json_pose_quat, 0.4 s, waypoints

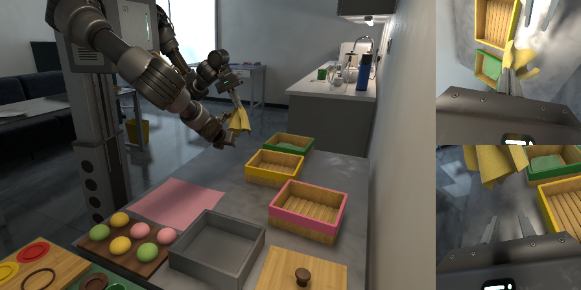R 472 45 122, 15 80 -58, 98 -19 0, 40. L 487 154 261, 43 -8 -90, -88 17 -44, 2. Base. Camera 712 -993 548, -25 89 -38, 96 26 -1
{"right": {"position": [0.472, 0.045, 0.122], "rotation": [0.292, -0.685, -0.567, -0.353], "gripper": 0.040}, "left": {"position": [0.487, 0.154, 0.261], "rotation": [0.144, -0.622, 0.750, -0.173], "gripper": 0.002}, "base": [0.000, 0.000, 0.000]}

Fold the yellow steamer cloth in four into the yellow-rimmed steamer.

{"right": {"rotation": [0.291, -0.685, -0.567, -0.353]}, "left": {"gripper": 0.001}}
